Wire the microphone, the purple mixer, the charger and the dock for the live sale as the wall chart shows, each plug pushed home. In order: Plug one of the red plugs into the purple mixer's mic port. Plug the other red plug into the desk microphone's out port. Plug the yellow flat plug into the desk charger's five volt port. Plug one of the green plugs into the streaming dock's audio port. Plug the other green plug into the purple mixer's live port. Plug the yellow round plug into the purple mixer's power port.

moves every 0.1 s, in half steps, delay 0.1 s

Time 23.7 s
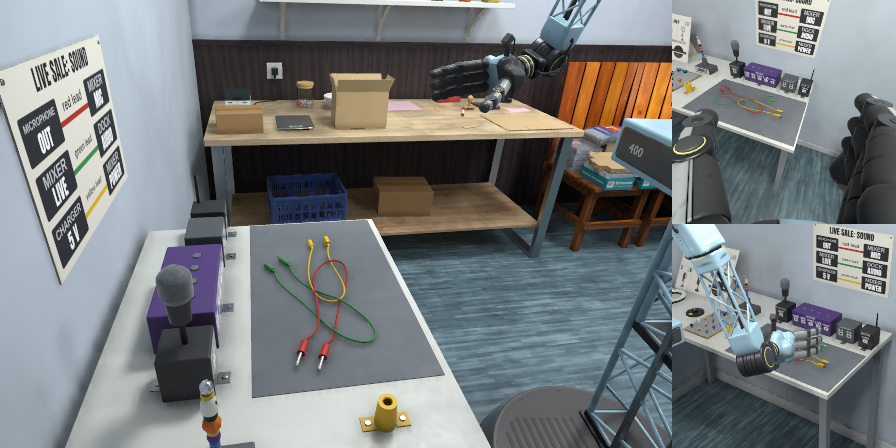C530 R580557522414528458455493589152t500408676i530590678m500590678r470590678e659433504

hold
B504500500
B516500500
B531500500
B546500500
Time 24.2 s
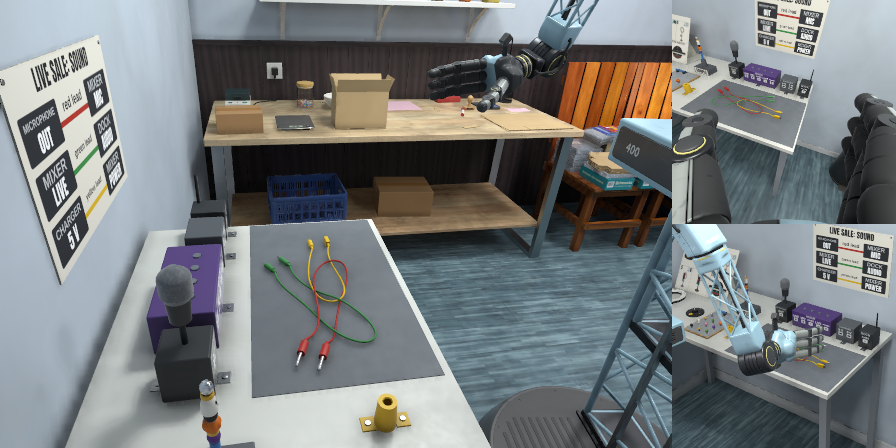C530 R577557522413528459455493589152t500408676i530590678m500590678r470590678e657433504

B555500500
B561500500
B561500501
B557500501
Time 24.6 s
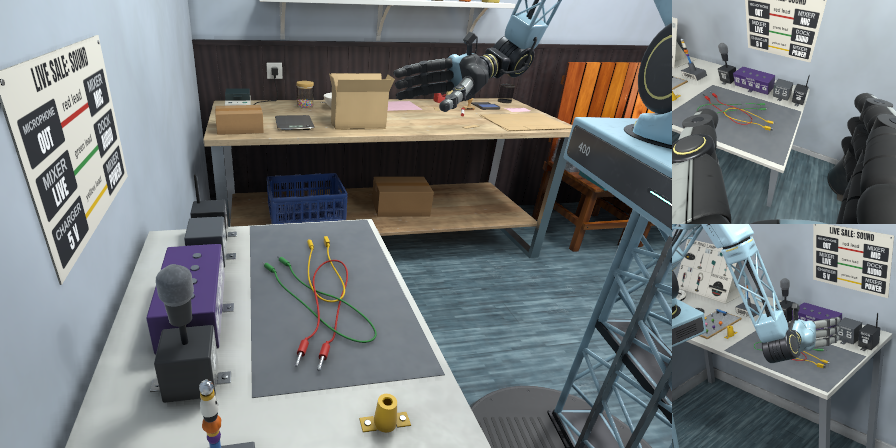C530 R550557521414528458455493589152t500408676i530590678m500590678r470590678e630433504

B548500501
B536500500
B520500500
hold
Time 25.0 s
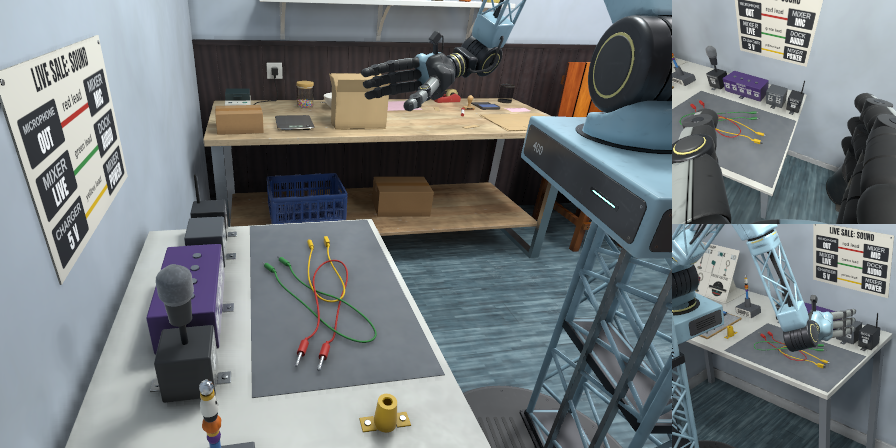C530 R535558521414528458455494589152t500408676i530590678m500590678r470590678e616433503

hold
hold
hold
hold
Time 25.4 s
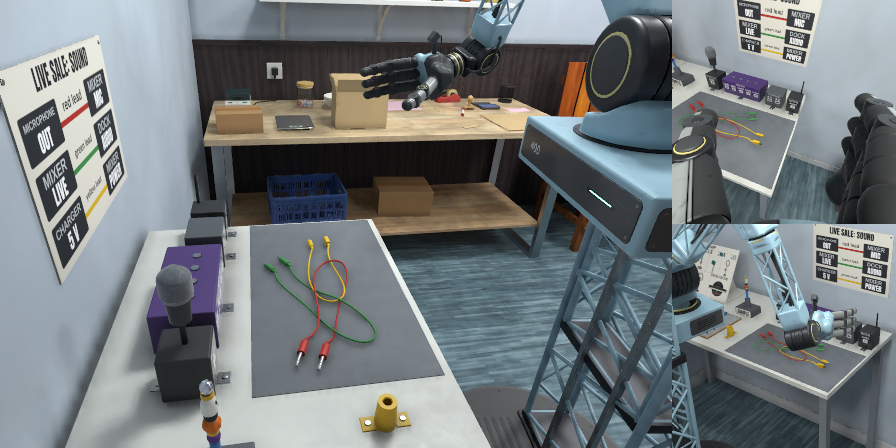C530 R535557521414528458455494589152t500408676i530590678m500590678r470590678e614433503

hold
hold
Ri500507497r500507497
Ri500517491r500517491
Ri500523487r500523487
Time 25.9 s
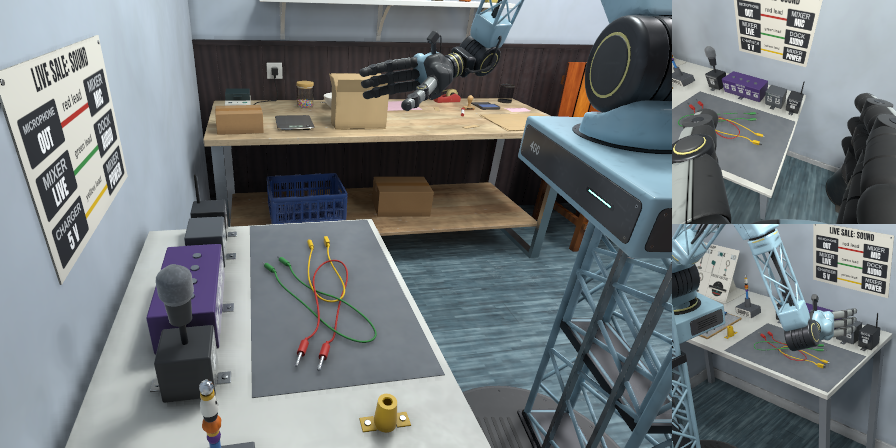C530 R535557521414528458455493589152t500408676i530593677m500590678r470593677e614433503

Ri500522486r500522486
Ri500516489r500516489
Ri500511492r500511492
Ri500507495r500507495
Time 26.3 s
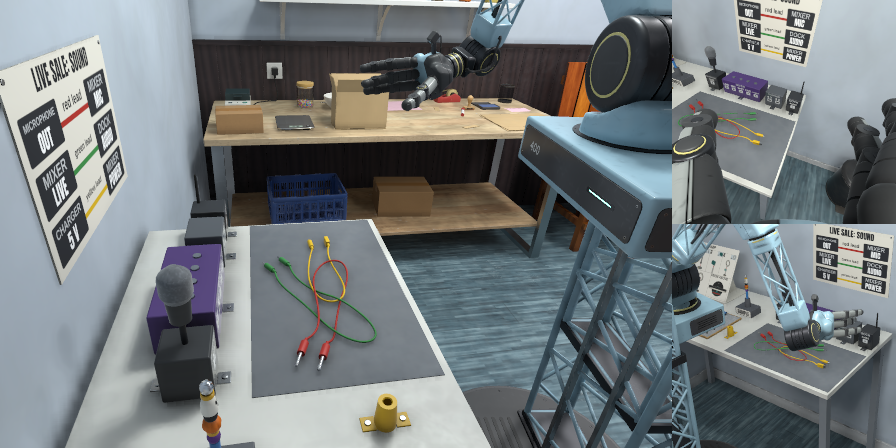C530 R535557521414528458455493589152t500407676i530618662m500590678r470618662e614433503

Ri500505496r500505496
R499500498t500502500i500503497m500498500r500503497
R498502497502498499500t500506500m500495500
R495506492503496498500t500509500m500492500
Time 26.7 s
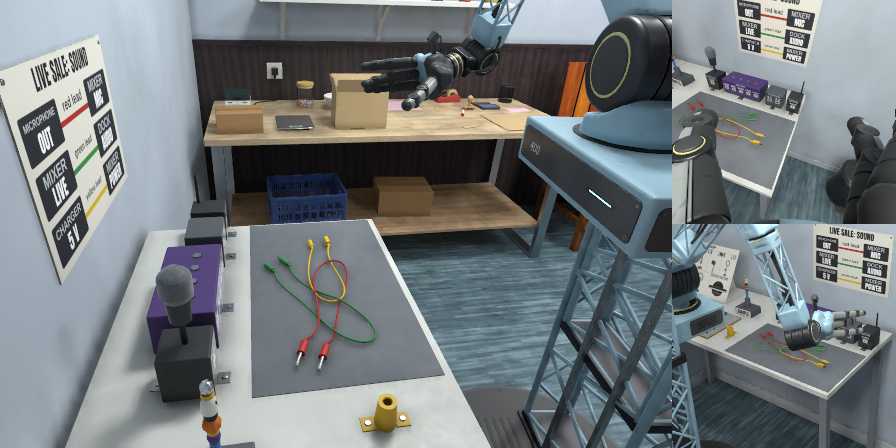C530 R535558521414529458454493589152t500410676i530624657m500588678r470624657e614433503

R492510484505492497500t500510500m500490500
R489514474508488495500t500510499m500490499
R483520466512484493500t500509499m500489499
R478524457516480492500t500507500m500489500
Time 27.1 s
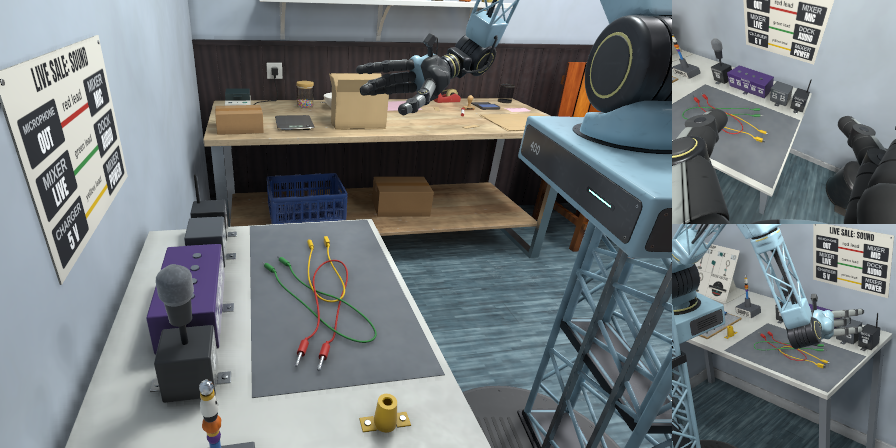C530 R533560516418534453448490585130t500422676i530624657m500575678r470624657e611433503

R475530449520474490500t500506500m500489500
R474532443522470491500t500506500m500489500
R471536435524464490500t500507500m500489500
R471540431529460489500t500508500m500489500
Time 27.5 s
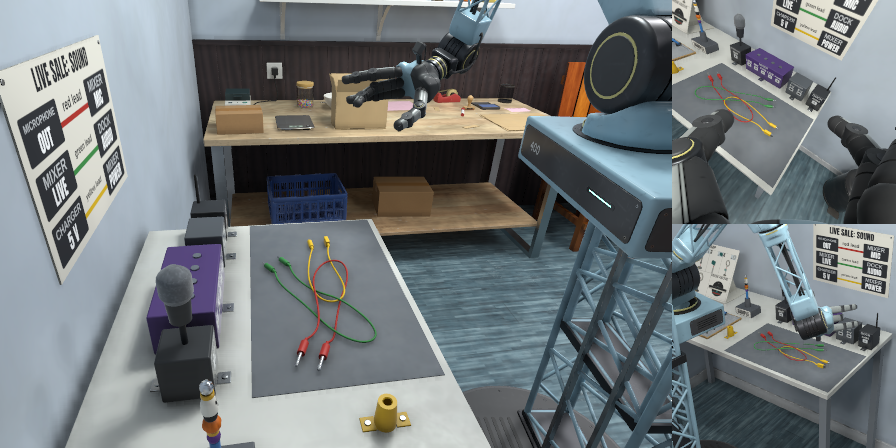C530 R528567504431546444431482570109t500429676i530624656m500561678r470624656e602432500

R468540426531454493500t500508499m500488500
R467540424532450494500t500509500m500488500
R468540423531448497500t500509500m500488495
R470538425531446497500t500509500m500488490
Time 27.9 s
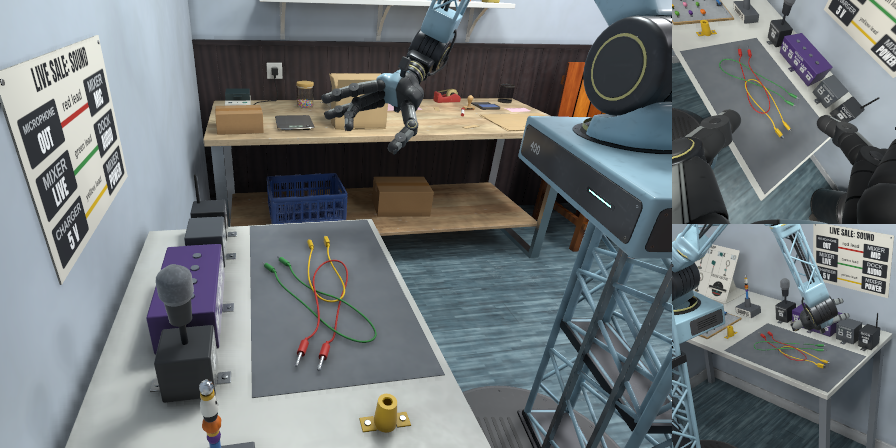C530 R522576489454561436412473538086t500438676i530624656m500547677r470624656e590430496

R472536428531446500500t500509500m500489485
R471536431530444503500t500509500m500490487
R475536433529444505500t500509499m500490492
R474536436528444506500t500510494m500490496
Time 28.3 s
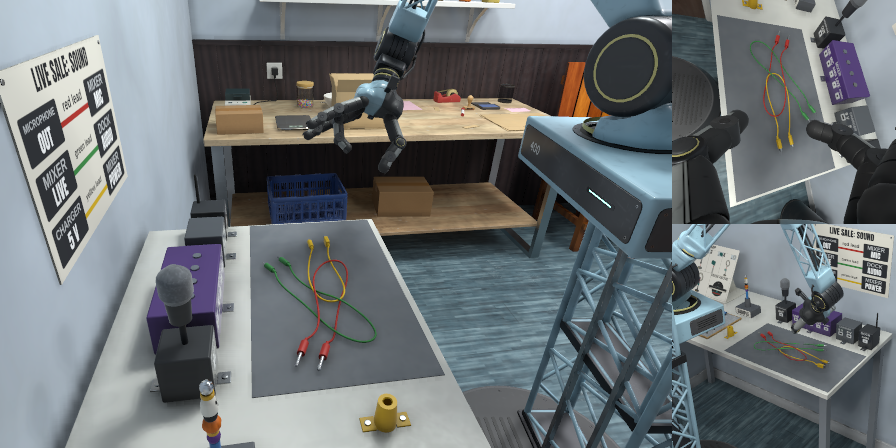C530 R517584475478574436406467495062t500447676i530624656m500533661r470624656e577430490

R475536438526442507500t500511489m500491499
R474536439524442508500t500512485
R474536439524442511500t500511487
R474536439522440512500t500510491
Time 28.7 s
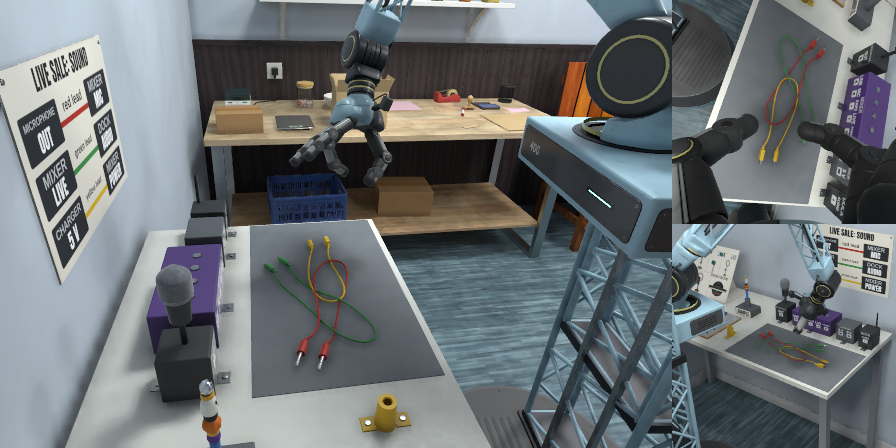C530 R513591464495582443416466458041t500461664i530624656m500525660r470624656e568431485

R474536439520440513500t500508496
R472538440518440514500t500506499
R472538437517440515500t500505501
R474540436517438515500m500499499
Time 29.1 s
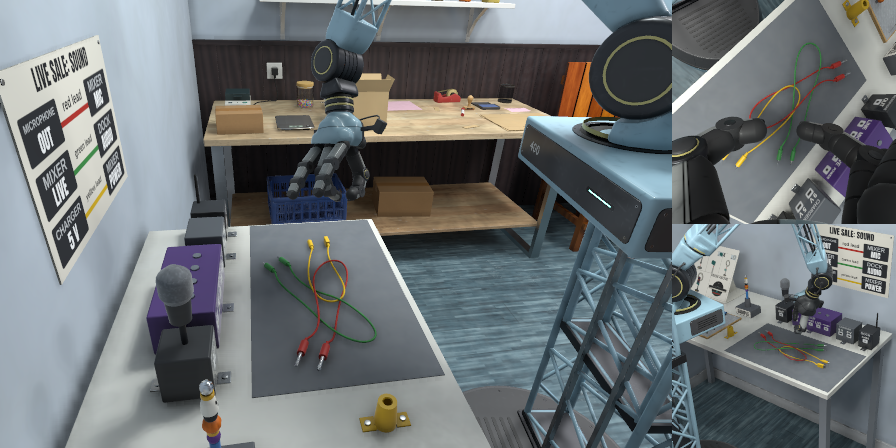C530 R508599452509589456446467423031t500470657i530624656m500524660r470624656e555433477

R472542433514438515500t500504499i500499502m500496498r500499502
R471542431512438516500t500501500i500500501m500499500r500500501e434520440
R470542429511436517500t500501499m500498499
R471544426510436515500t500501500m500502501
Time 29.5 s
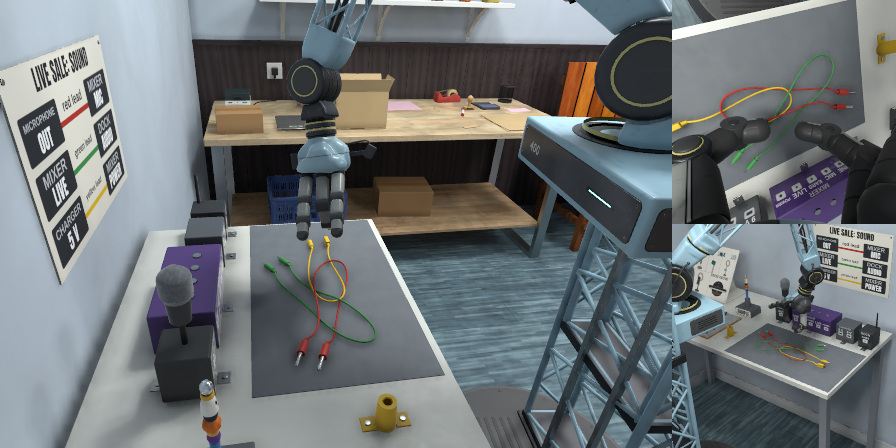C530 R501609437516594471494472404026t500473658i530625657m500522660r470625657e539438464

R473548423510438515500t500501500
R472548421507440515500
R476548416504442514500i500501499r500501499
R476548416504446514500
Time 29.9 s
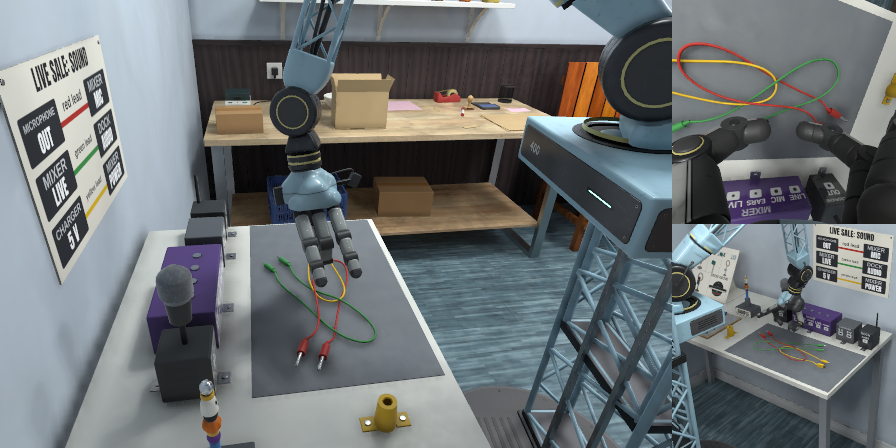C530 R496618421516597482538477410027t500474658i530624658m500523660r470624658e527445451

R480546418503452512500
R482542422502458511500
R484538430501464509500
R487534437501468509500
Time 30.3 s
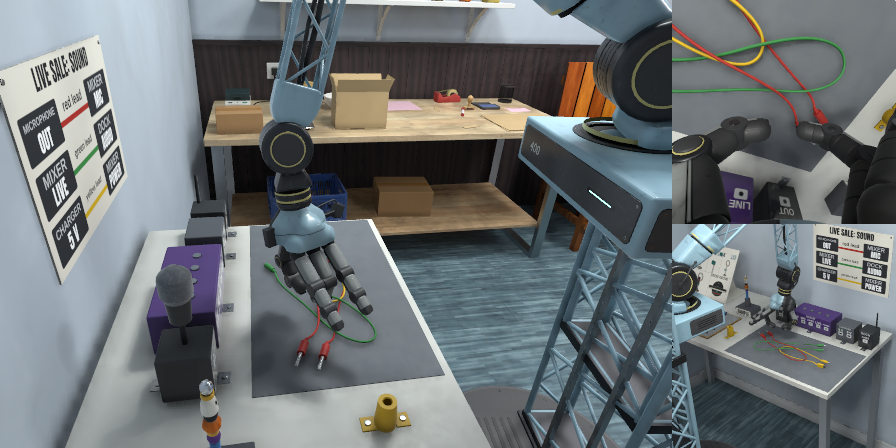C530 R492627405514598488565482426027t500474658i530623658m500524660r470623658e517451437

R492530446500476507500
R495524454500482504500
R497520464499488503500
R496514472498490501500
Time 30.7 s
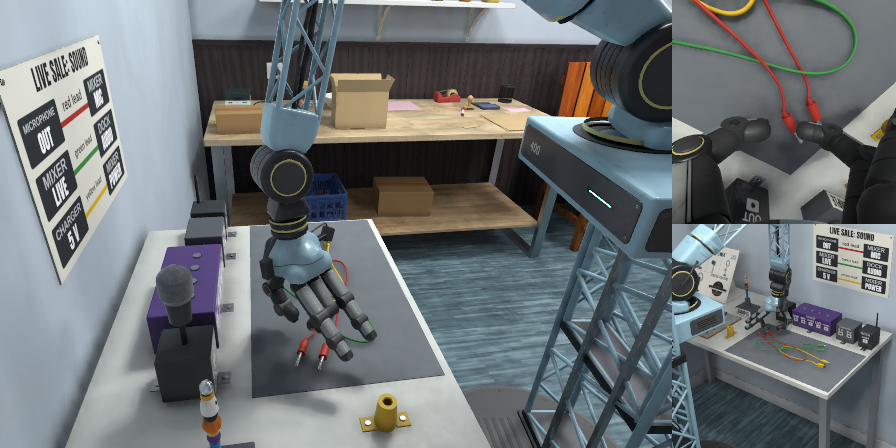C530 R491633396512599491576485437027t500474658i530623658m500524660r470623658e513456428

R499510479
R500506488500498500500
hold
hold
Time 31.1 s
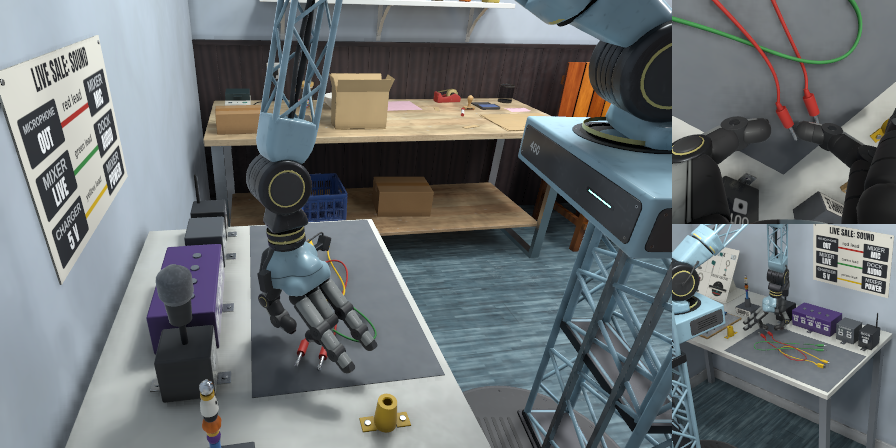C530 R491634393512599491577484439027t500474658i530623658m500524660r470623658e512457426

hold
hold
R500502500
R504514502500496500500e494508490
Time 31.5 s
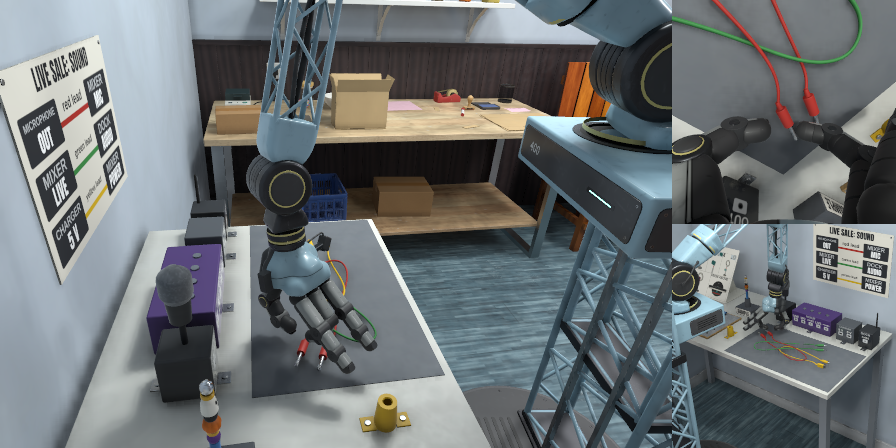C530 R491634393512599490577484439027t500474658i530623658m500524660r470623658e512457426

R507526503500494500500t500502500m500498500
R507532503500494500500t500505500m500495500
R503530501
R501520502t500504500m500495500
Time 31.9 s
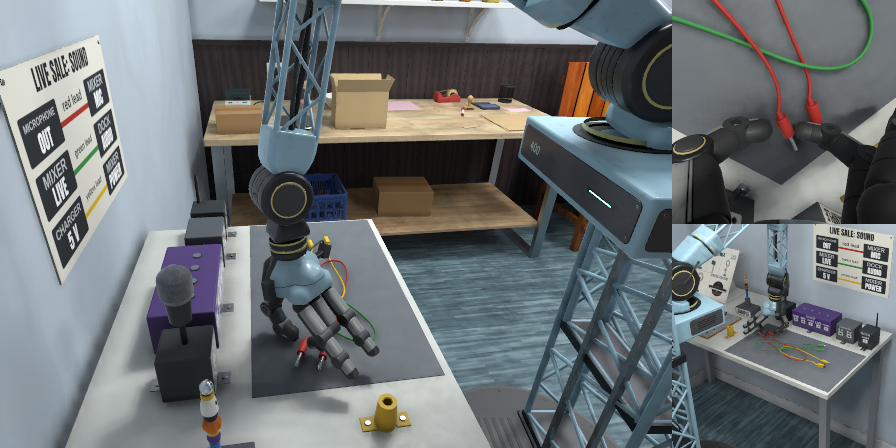C530 R492640393513599491580484442020t500477658i530623658m500520660r470623658e509462424

Rt500503500m500495500
Rt500503500m500495500
Rt500503500m500495500
Rt500504500m500495500
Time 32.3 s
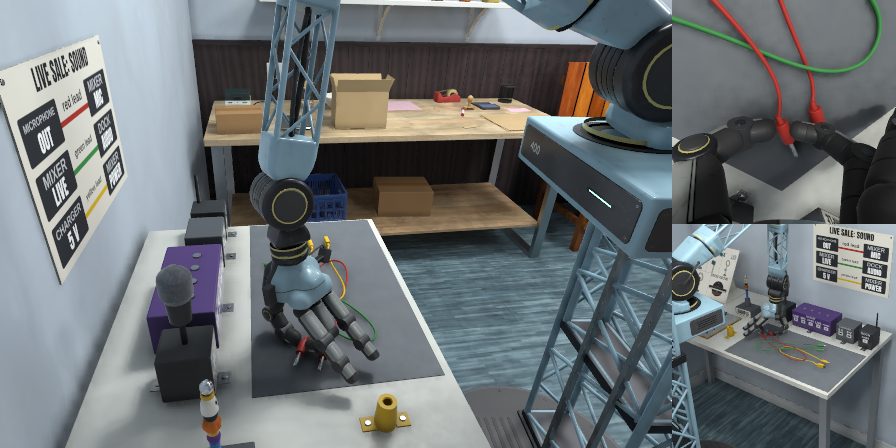C530 R492641393513599491580484441012t500480658i530623658m500516660r470623658e509462424

Rt500502498i500501499m500494497r500501499
Rt500509494i500498502m500483489r500498502
Rt500516489i500494505m500473480r500494505
Rt500517489i500491507m500474481r500491507
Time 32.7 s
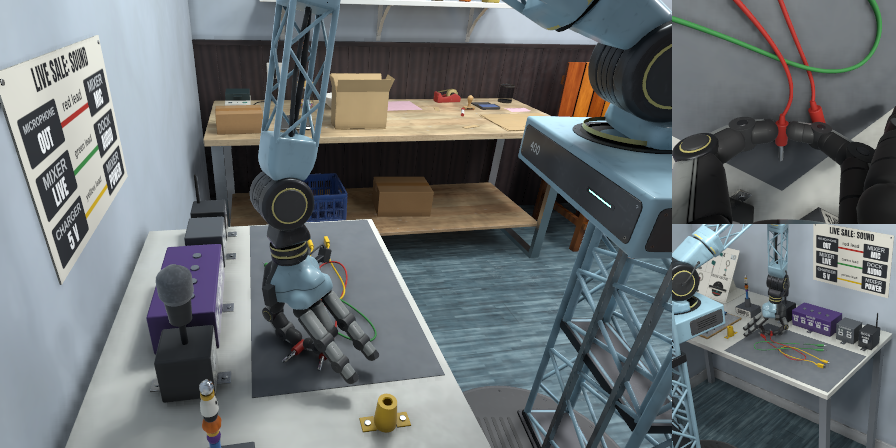C530 R492641393513599491580484441007t500482657i530621661m500512659r470621661e509462424

R500496500t500515492i500490508m500477485r500490508
R498478501t500512494i500490507m500481489r500490507
R494458506498504501500t500508496i500494504m500486493r500494504
R486454516492516498500i500497502r500497502e522472554
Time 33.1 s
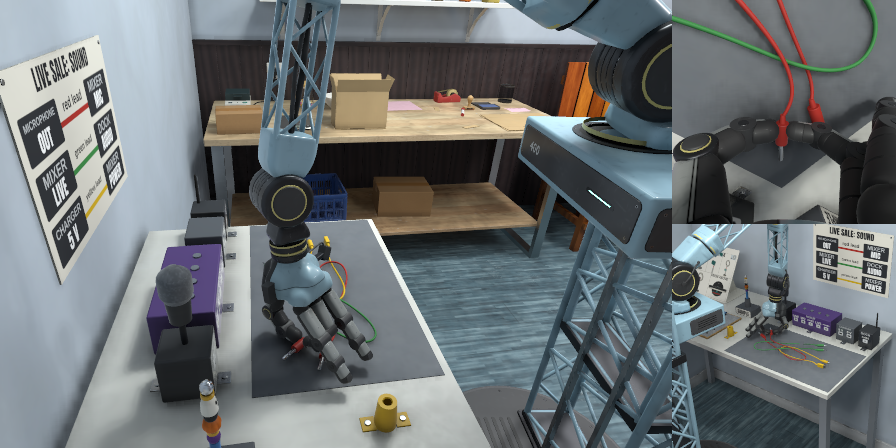C530 R491637394512599491579485441007t500482657i530607671m500512660r470607671e511459425

R480466524482530494500i500498501r500498501e518490590
R472480534475538490500t500509495m500485491e515510615
R467484537472540489500t500511494m500482489r500499500e515522623
R464488541470542486500t500513493i500498501m500479487r500498501e514534621
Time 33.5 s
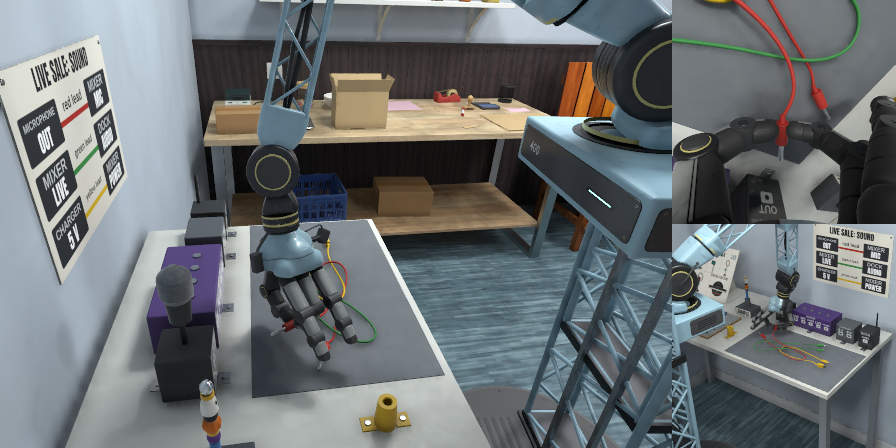C530 R486632399513596474562472427007t500482657i530605672m500512660r470605672e514459444

R463494542467544481500t500514491i500497501m500477484r500497502e515550625
R461502543464546476500t500517489m500473480r500496502e514570628
R459508547463548471500t500518489i500497501m500472479e515584625
R460510542465544475500t500519488i500495502m500470478r500499500e515584611
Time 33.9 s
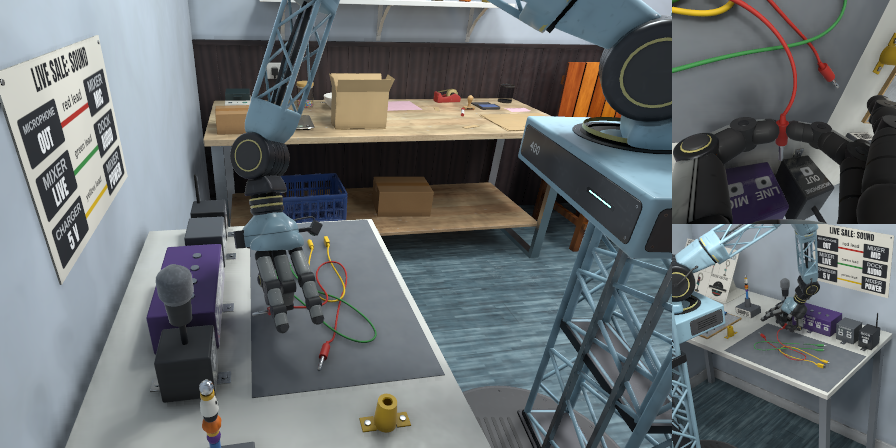C530 R478631407516585449531447421007t500483657i530602673m500512660r470601674e517470468

R464512532472536485500i500494503r500498501
R466510517482524494500i500494502r500497501
R465510505
R469506496t500518489i500497501m500471479r500497501
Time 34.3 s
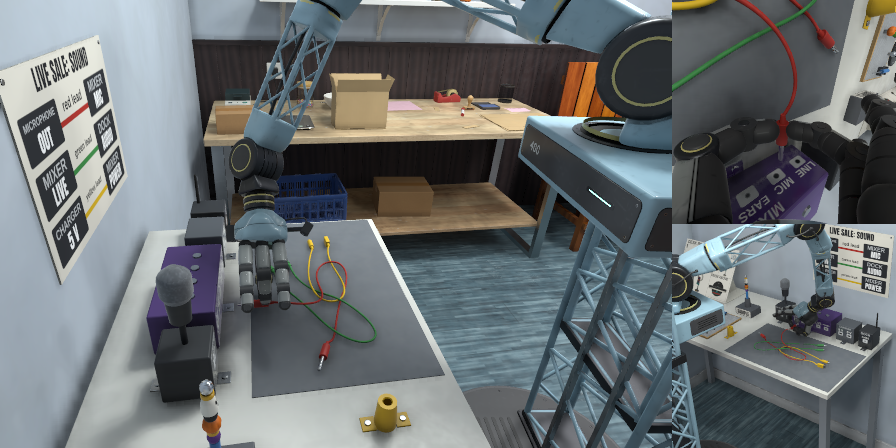C530 R471633411511576436513435425006t500483658i530595676m500512660r470598675e518481480

R485504495498500501500t500515492i500496502m500476484r500494502
R497500499t500511494i500494503m500481488r500492503
R501500502t500509495i500496502m500484490
Ri500501500r500498501
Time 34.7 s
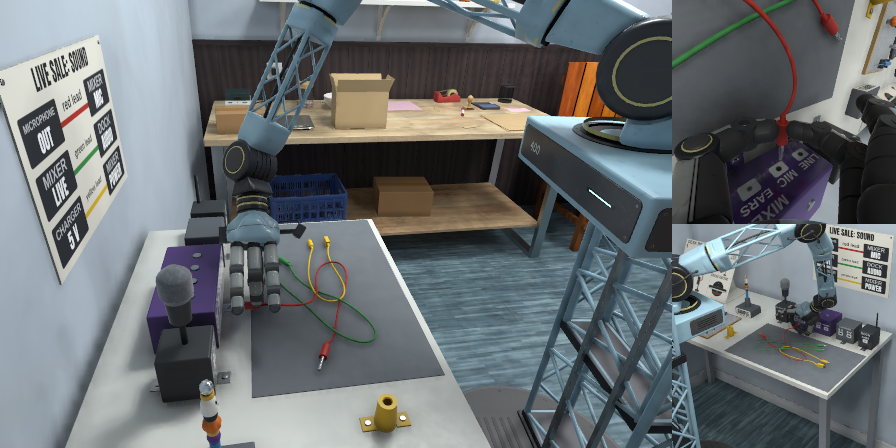C530 R469633411511575435513434426006t500483658i530590678m500512661r470592677e518483480

Rr500502500
hold
R498500501i500502499r500502499
R493500500502498499500
R488500500501498497500
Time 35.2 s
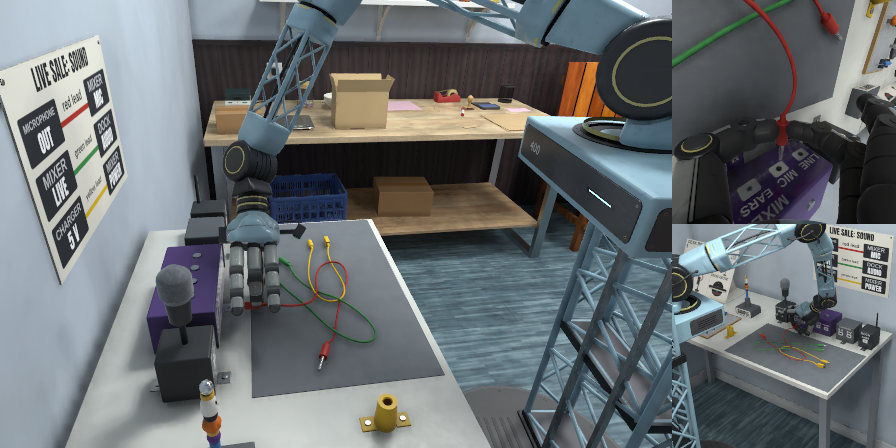C530 R468633411511575435513434426006t500483658i530592678m500512661r470593677e518483480

R487500499
R488500500
R490500499
R489500497
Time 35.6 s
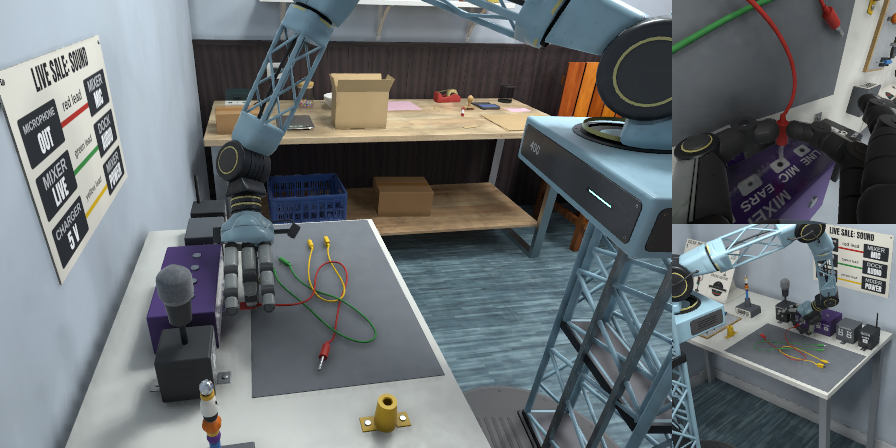C530 R466633411512576436513434426006t500483658i530593677m500512661r470593677e516484478

R487500499
R487500499
R489500497
R489500497
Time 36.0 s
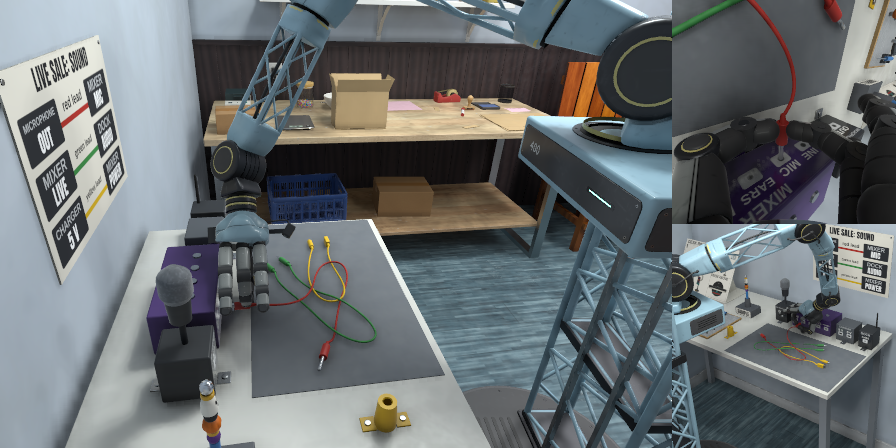C530 R463633410512575436513434426006t500483658i530593677m500512661r470593677e515485477

R489500497
R487500499
R487500499
R486500497t500511494i500501499m500481488r500501500
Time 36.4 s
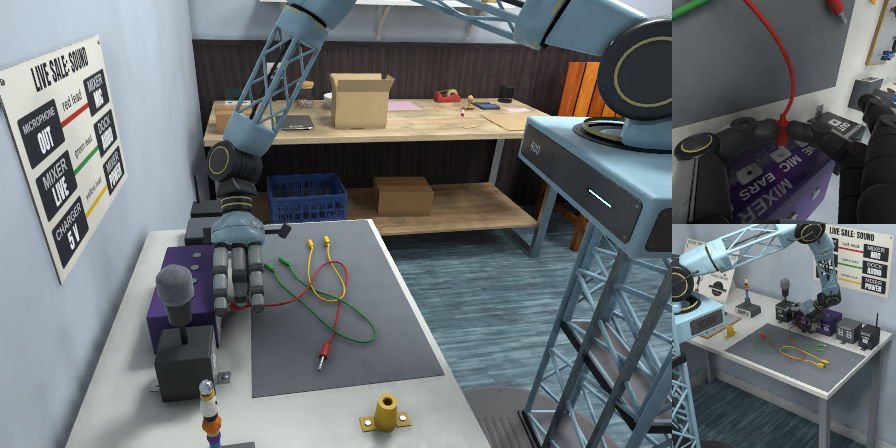C530 R462633410512575436513434426006t500483658i530593677m500512661r470593677e515485476

R486500497t500513493m500478486
R486500497t500515491m500476483
R485498498t500516490m500473481
R482500497t500518489m500471478
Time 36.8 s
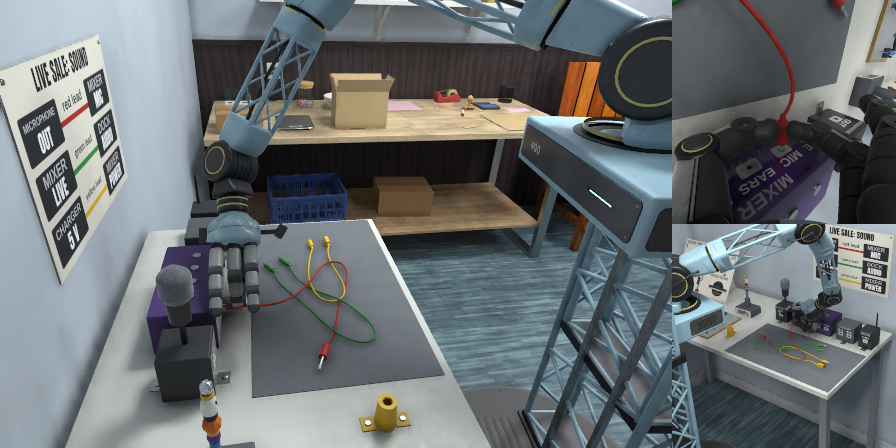C530 R460633410512575436513434426006t500483658i530594676m500512661r470595676e514486475

R482500497t500519488m500469477
R479500497
R481500496
R481500496
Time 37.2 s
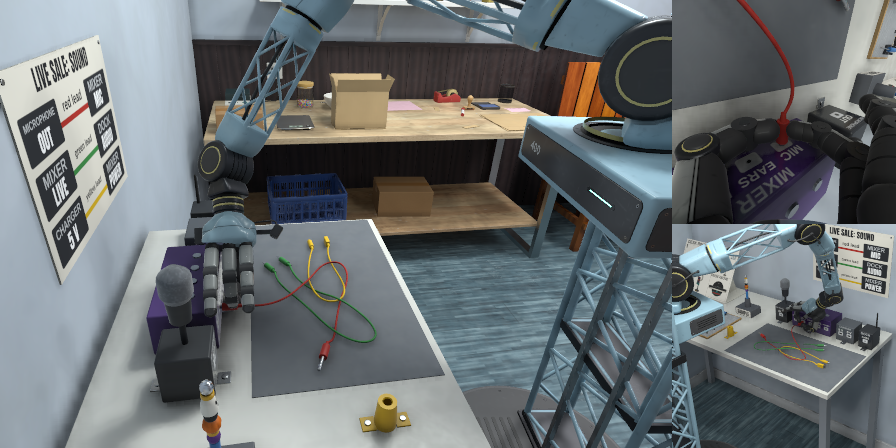C530 R457633409512575436513434426006t500483658i530594676m500513661r470595677e513487474

R483500496
R485500495
hold
hold
R494500499
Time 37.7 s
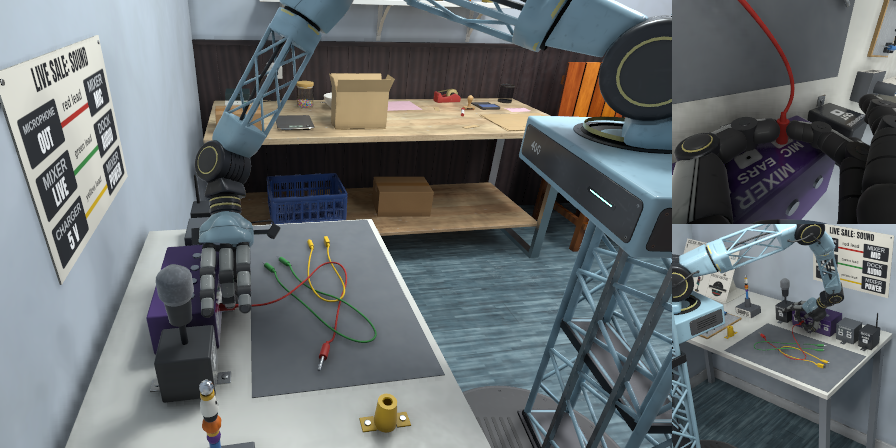C530 R457633409512575436512434426006t500483658i530594676m500513661r470595677e513487474

R502500499t500515491m500476484
R504500500t500505497m500491495
Rt500499500m500499500
Rm500501500
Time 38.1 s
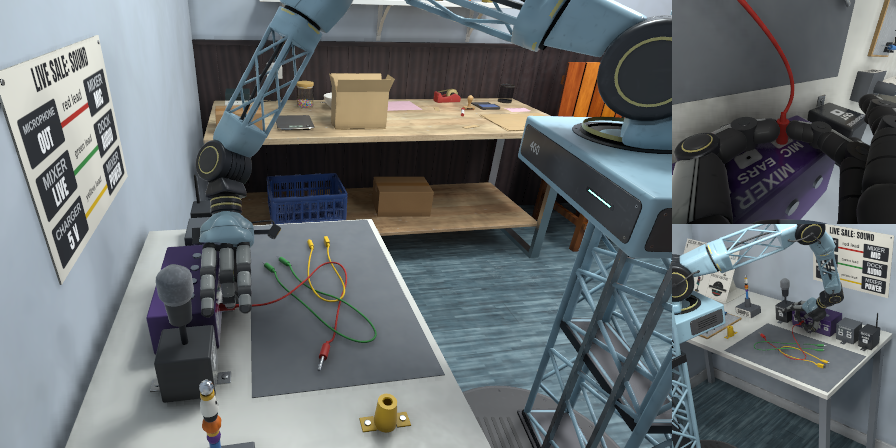C530 R457633409512576436513434426007t500483658i530594676m500512661r470595677e513487475

Rt500499500
Rt500499500m500502500
Rt500497500i500502499m500504500r500502499
Rt500493500i500511495m500509499r500511494
Rt500491500i500516491r500519490
Rt500495500i500521488m500505500r500520488
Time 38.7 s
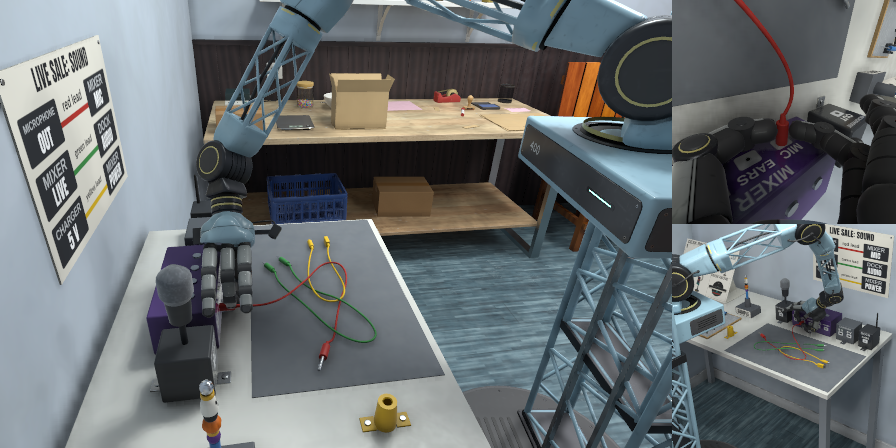C530 R457633409512576436513434426017t500478658i530600674m500519660r470600674e513487475

Rt500499500i500519487m500501500r500516489
Rt500502500i500514490r500511491
Ri500508493r500511491
hold
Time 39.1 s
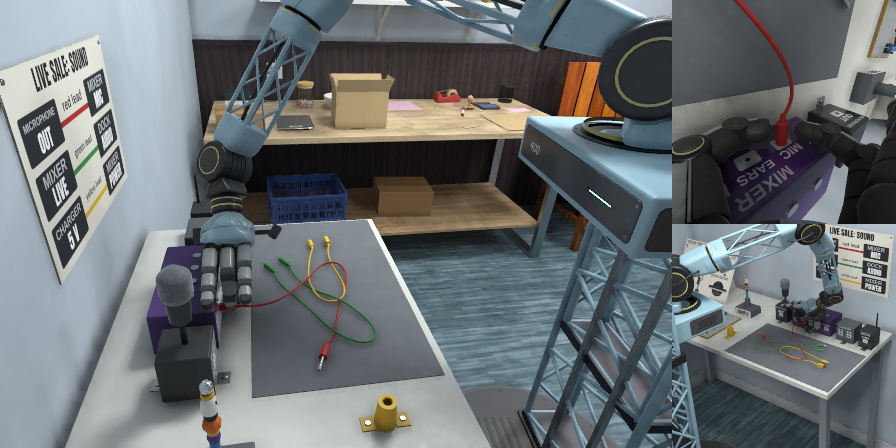C530 R457633409512576436513434426023t500476658i530621660m500522660r470618663e513487475

Ri500503498r500505496
hold
hold
R507488512r500501499e506482499
